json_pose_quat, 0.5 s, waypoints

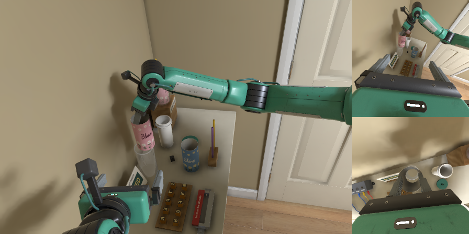R 813 -265 310, 40 -1 -92, -2 -100 0, 44. L 625 108 487, 25 -86 -45, -96 -29 3, 110. Base. Camera 385 386 926, 31 -71 -64, -94 -32 -10
{"right": {"position": [0.813, -0.265, 0.310], "rotation": [0.001, 0.979, -0.009, 0.205], "gripper": 0.044}, "left": {"position": [0.625, 0.108, 0.487], "rotation": [0.324, 0.688, -0.499, 0.415], "gripper": 0.110}, "base": [0.000, 0.000, 0.000]}

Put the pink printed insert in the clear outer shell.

{"right": {"position": [0.801, -0.265, 0.317], "rotation": [0.001, 0.979, -0.008, 0.205], "gripper": 0.046}, "left": {"rotation": [0.323, 0.689, -0.499, 0.414]}}
